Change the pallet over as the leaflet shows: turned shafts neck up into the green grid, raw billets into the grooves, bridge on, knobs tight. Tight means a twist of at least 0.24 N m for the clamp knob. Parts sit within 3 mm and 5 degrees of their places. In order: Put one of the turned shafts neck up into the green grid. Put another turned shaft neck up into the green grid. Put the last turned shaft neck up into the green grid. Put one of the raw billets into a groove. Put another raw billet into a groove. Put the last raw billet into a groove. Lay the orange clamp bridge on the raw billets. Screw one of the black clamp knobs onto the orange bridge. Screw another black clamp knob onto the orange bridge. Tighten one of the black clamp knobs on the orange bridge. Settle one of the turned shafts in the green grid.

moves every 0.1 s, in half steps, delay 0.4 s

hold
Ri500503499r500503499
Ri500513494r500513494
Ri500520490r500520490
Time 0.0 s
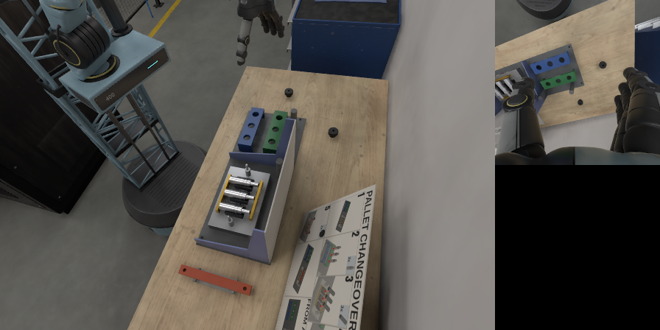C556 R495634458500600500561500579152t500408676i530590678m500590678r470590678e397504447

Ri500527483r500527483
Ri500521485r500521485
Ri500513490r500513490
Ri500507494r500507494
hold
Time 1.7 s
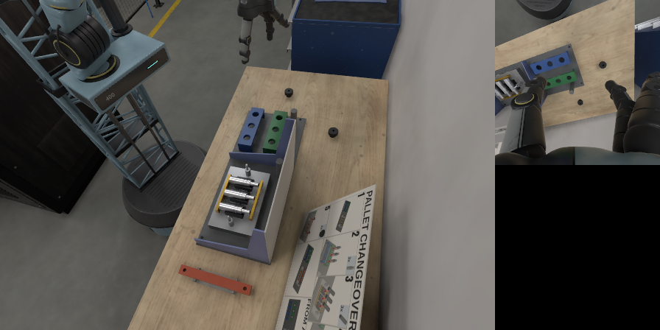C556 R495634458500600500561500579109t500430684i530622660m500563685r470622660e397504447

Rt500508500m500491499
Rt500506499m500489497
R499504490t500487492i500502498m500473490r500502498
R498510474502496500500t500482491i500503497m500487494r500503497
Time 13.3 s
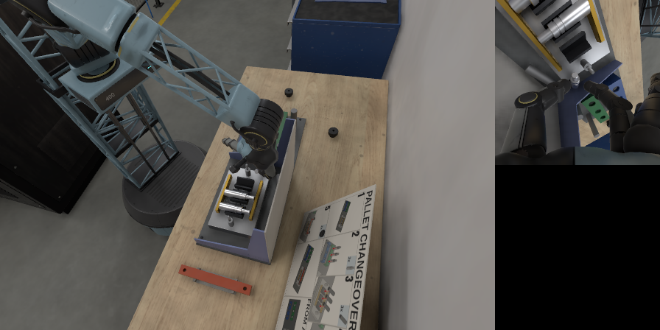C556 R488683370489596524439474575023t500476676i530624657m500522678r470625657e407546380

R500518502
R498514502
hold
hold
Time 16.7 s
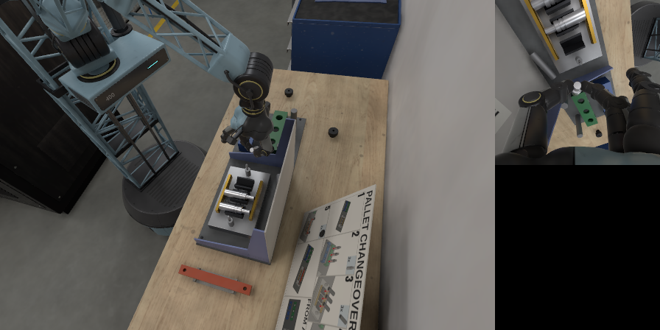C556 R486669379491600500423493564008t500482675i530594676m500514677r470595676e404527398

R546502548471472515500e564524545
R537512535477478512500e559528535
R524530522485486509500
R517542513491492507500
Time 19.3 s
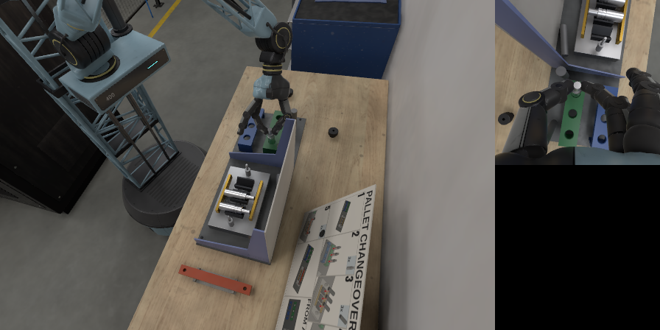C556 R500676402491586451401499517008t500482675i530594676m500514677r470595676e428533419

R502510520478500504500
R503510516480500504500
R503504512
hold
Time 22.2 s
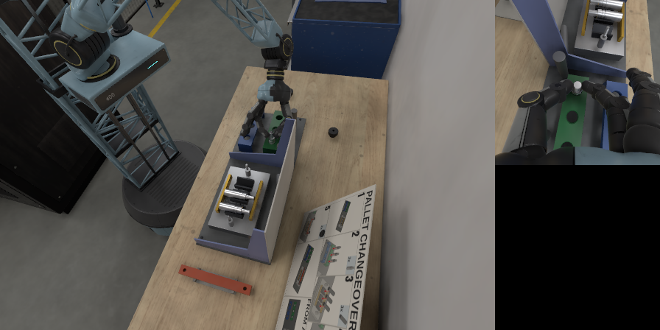C556 R501688408487572432402499517013t500480675i530594676m500517678r470595676e444545432

R475446470514530473500t500500501i500512491
R468456453517542464500i500508494r500507494
R464466433523554460500
R465474417529562459500i500502498r500503498
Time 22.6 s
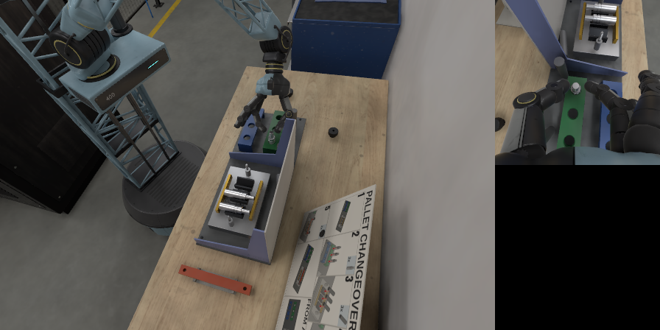C556 R501680408488574434402503522026t500474675i530614665m500523678r470614665e441541432

R472480404531566465500
R477486400532568471500
R483494397532568477500
R485502395533568483500
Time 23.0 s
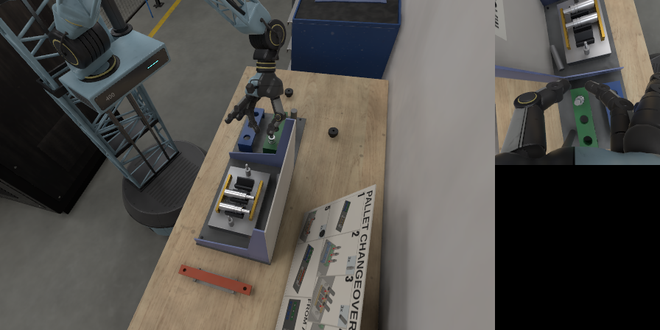C556 R494672398489585448419522554027t500474676i530624657m500524678r470623658e426529425

R485512391531570489500
R483520393530570493500e473556402
R478526404526568498500e478558412
R473532416520562500500e486554427
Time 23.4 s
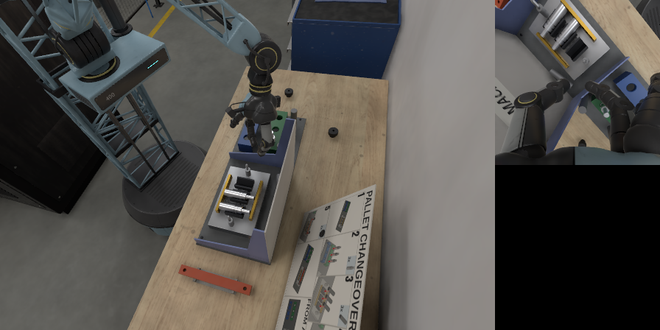C556 R489670378488596474460519590027t500474676i530624657m500524678r470625657e413526409

R479544438514546501500
R484552459508532501500
R492546479504516502500
R495532492502506500500
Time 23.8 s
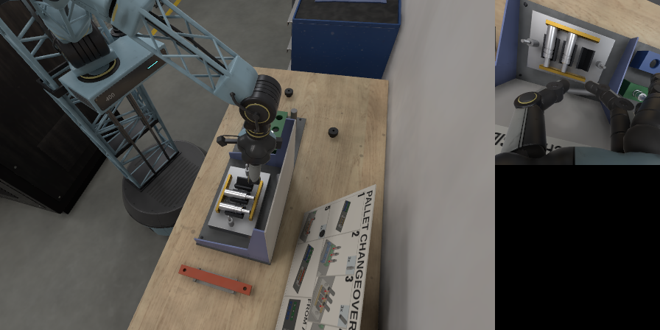C556 R485674357485599501510500599027t500474676i530624657m500524678r470624657e407536390

R498516500
R498506500
hold
hold
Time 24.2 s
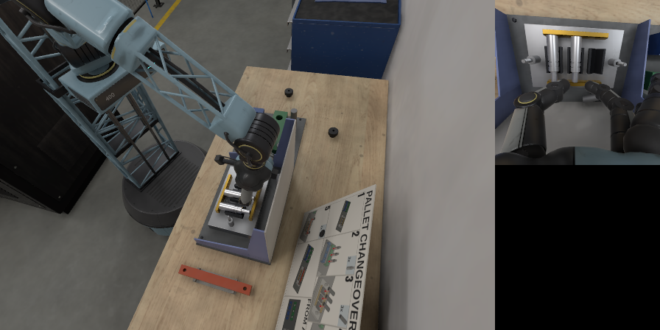C556 R482684349485598510530495595027t500474676i530624657m500524678r470624657e408545381

hold
R502514498498500500500t500503500
R502530498t500501500
R502540498t500507498i500498502m500492498r500498502
R500538500t500502500i500501500m500500501r500501500
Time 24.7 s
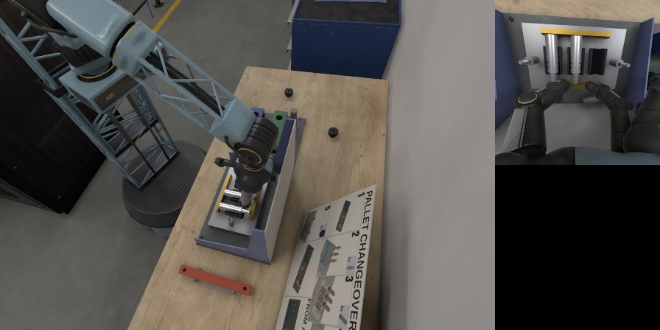C556 R482685349486598510530495595027t500474676i530624657m500524678r470624657e408547380

R500530500m500498501
R500522500t500507498i500497502m500492497r500499501
R500512500t500499500i500500499m500499500r500499500
Ri500503497
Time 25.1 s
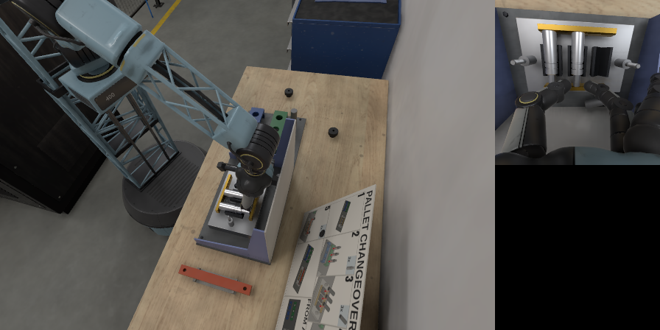C556 R482691349485598510530495595019t500477675i530624657m500520677r470624658e410550379

Ri500505496m500504502r500502498
Rt500497501r500505496
R502502500500498500500t500499501m500499500r500505496
Rt500503501m500495500
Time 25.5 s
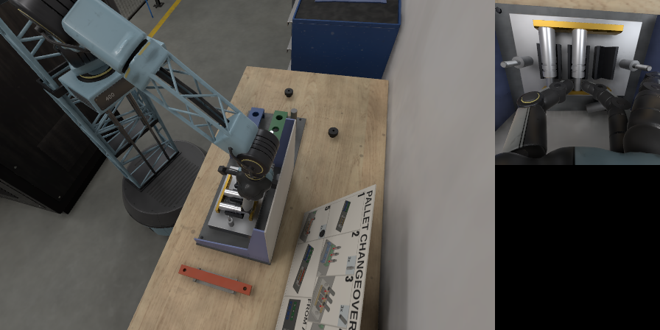C556 R482695349485598509531495595015t500480675i530620661m500518677r470622659e411552378

R502504500
Rt500504500m500495500
R502504500t500505500m500499500
Rt500504498m500493497r500501499
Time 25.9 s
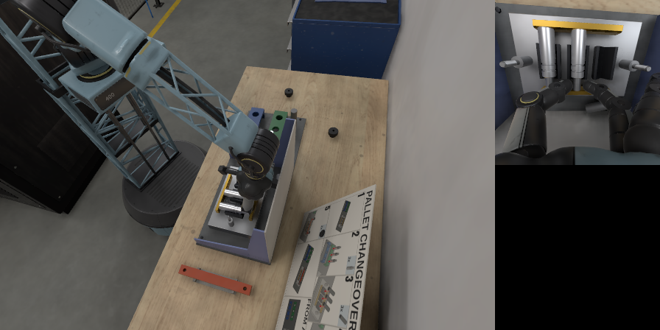C556 R482695349485598509530496595018t500479675i530624658m500520678r470624657e411552378

Rt500512495i500497503m500480491r500498502
Rt500520490i500493506m500468483r500494505
Rt500522489i500492506m500466482r500491507
Rt500522490i500492506m500468483r500491507
Ri500492506r500494504
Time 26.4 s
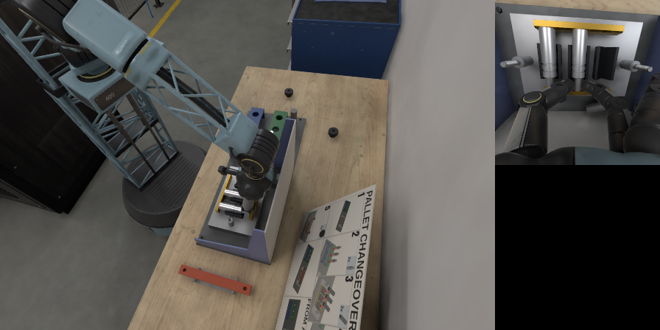C556 R482695349485598509530496595012t500482676i530624657m500517678r470623658e411552378

Ri500492505r500498502
Ri500492505
R502500502500500498500i500492505r500501499
R502496502497500492500i500492505r500499501
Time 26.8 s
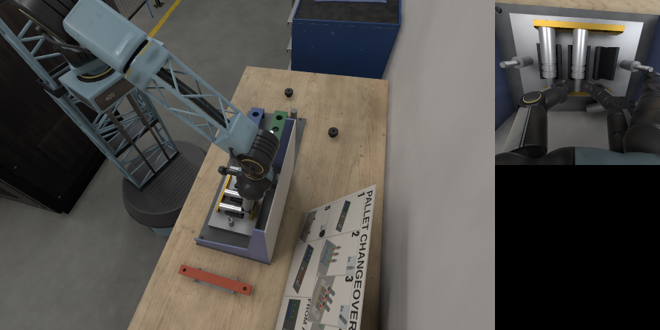C556 R482696349485598509530496595008t500483675i530616664m500514677r470611668e411552378

R500490502495500484500i500492505r500496502
R496480502491498471500
R494472501488498459500
R488464501486498451500i500497501r500496502
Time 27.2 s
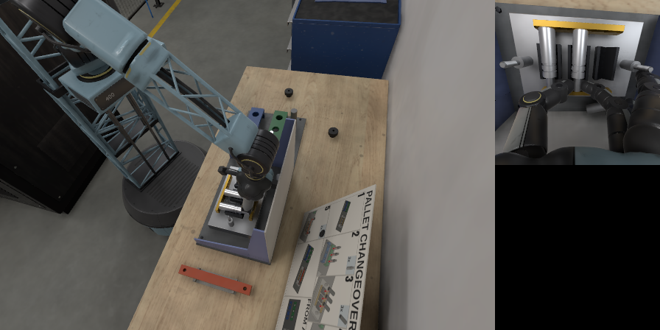C556 R482696349486599509530496595008t500483675i530606670m500514677r470608670e411552378

R488460503485498447500
R488460505486498449500i500499500r500495502
R486462505486496453500i500499500r500496502
R488470503489496461500i500499500r500496502
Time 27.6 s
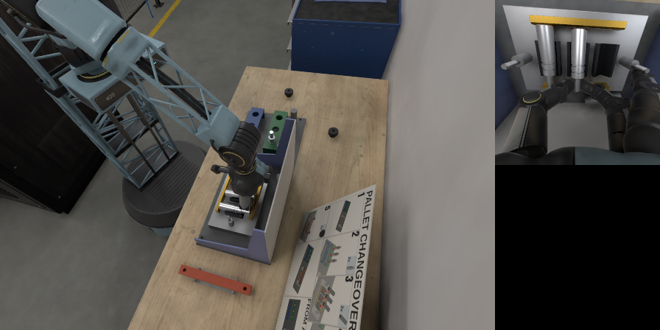C556 R482692349504600503529496595008t500483675i530601674m500514677r470604672e402543379

R492476503491496467500r500496502
R494468503491498467500
R497456506491500463500
R501442516490502457500
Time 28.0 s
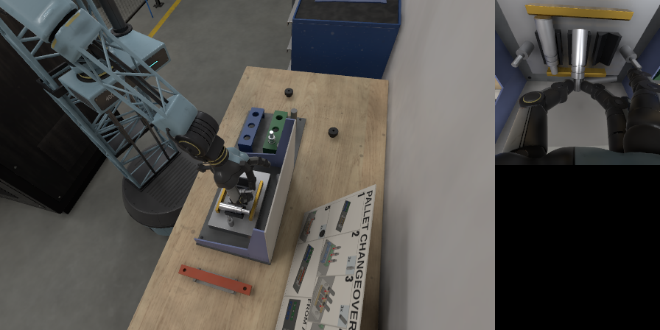C556 R481684349539592492528496596008t500483675i530596676m500514677r470599675e385531381

R506436524492506453500
R517438537498510458500e464496497
R529446554505512469500e493490511
R539456579508514479500e529478534
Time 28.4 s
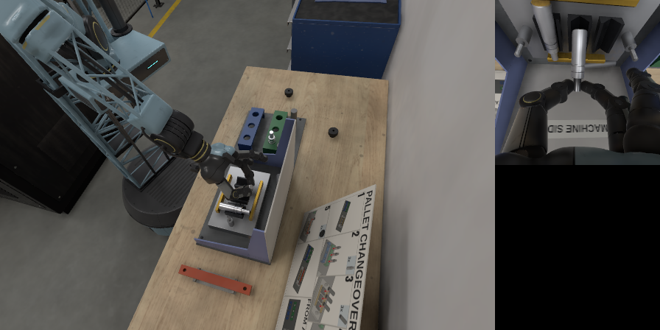C556 R481677350560579486527496596008t500483675i530595676m500514677r470595676e373529379

R543464603509514483500e552472548
R538478615503512488500e562478549
R532490614497508492500e570484548
R534498615489504493500e571504526
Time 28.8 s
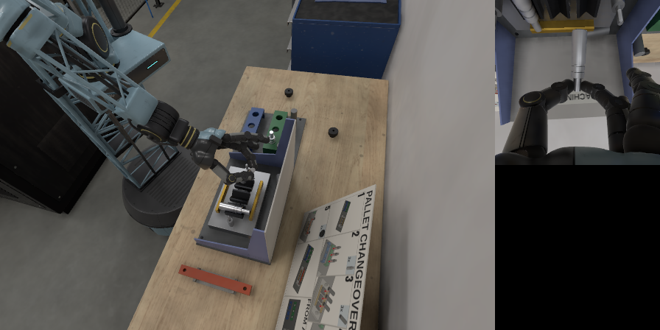C556 R484664357578559480532490594008t500483675i530595676m500514677r470595676e367526380

R539502621483502493500e568532492
R538510615482502496500e570552472
R537514601484500495500e585550487
R536518593486500495500e597544510
